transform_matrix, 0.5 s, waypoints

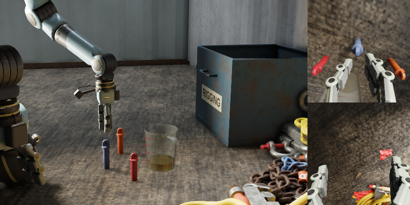R 629 -241 264, 0 0 -100, 0 100 0, 104. L 304 436 149, 0 1 -100, -74 68 1, 26. Camera 1223 -689 614, -52 82 -25, 84 54 0
right matrix: -1.000 0.000 -0.003 0.629 0.000 1.000 -0.001 -0.241 0.003 -0.001 -1.000 0.264; gripper: 0.104
left matrix: -0.675 -0.737 0.004 0.304 -0.737 0.675 0.014 0.436 -0.013 0.006 -1.000 0.149; gripper: 0.026

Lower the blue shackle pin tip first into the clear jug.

right matrix: -1.000 0.001 -0.003 0.629 0.001 1.000 -0.001 -0.241 0.003 -0.001 -1.000 0.264
left matrix: -0.666 -0.746 0.005 0.306 -0.745 0.666 0.015 0.435 -0.014 0.007 -1.000 0.110
